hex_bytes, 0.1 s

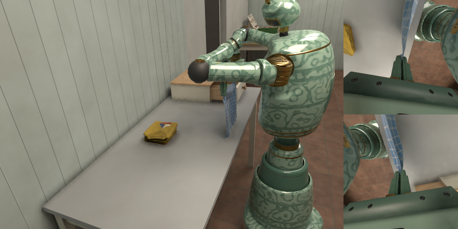R 319 504 1444, 0 100 -1, -90 0 43, 3. L 220 501 1237, -3 100 -5, 89 0 -46, 2. Base. Camera 1558, -4 43 90, 100 9 0

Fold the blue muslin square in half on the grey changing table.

7FE87183181E7FA7FFF467FD79082F7F3802802F74800800800
